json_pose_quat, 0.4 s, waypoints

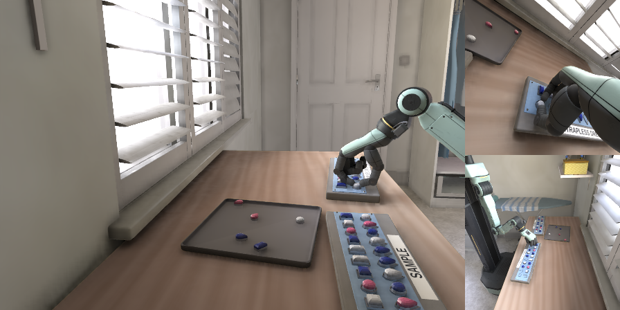R 497 -124 31, 0 0 -100, 96 -28 0, 4, tips 22 38 129, 24 68 131, 8 53 80, -14 50 72. Base. Camera 534 831 333, 31 -93 -22, -95 -31 -3
{"arm": {"position": [0.497, -0.124, 0.031], "rotation": [0.002, -0.799, -0.602, 0.002], "gripper": 0.004, "thumb": [0.022, 0.038, 0.129], "index": [0.024, 0.068, 0.131], "middle": [0.008, 0.053, 0.080], "ring": [-0.014, 0.050, 0.072]}, "base": [0.000, 0.000, 0.000]}

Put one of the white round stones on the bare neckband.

{"arm": {"position": [0.495, -0.124, 0.039], "gripper": 0.008, "thumb": [0.022, 0.036, 0.129], "index": [0.024, 0.071, 0.131]}}
